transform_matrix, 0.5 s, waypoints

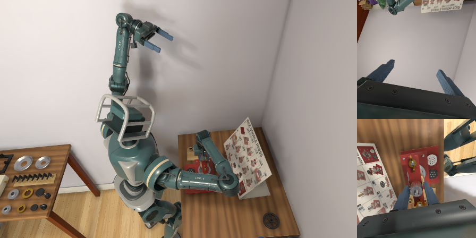R 334 -213 1012, -1 0 -100, -81 58 1, 37. L 346 18 1669, 33 -86 -39, 91 40 -10, 110. Base. Camera -203 -772 2212, 39 55 -73, 74 -66 -10
right matrix: -0.580 -0.815 -0.007 0.334 -0.815 0.580 0.003 -0.213 0.002 0.007 -1.000 1.012; gripper: 0.037
left matrix: -0.238 0.913 0.331 0.346 0.320 0.395 -0.861 0.018 -0.917 -0.099 -0.386 1.669; gripper: 0.110
base: 0.000 0.000 0.000

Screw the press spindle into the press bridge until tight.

right matrix: -0.565 -0.825 -0.006 0.334 -0.825 0.565 0.001 -0.213 0.002 0.005 -1.000 1.012; gripper: 0.000
left matrix: -0.239 0.913 0.331 0.346 0.319 0.395 -0.861 0.018 -0.917 -0.100 -0.386 1.670
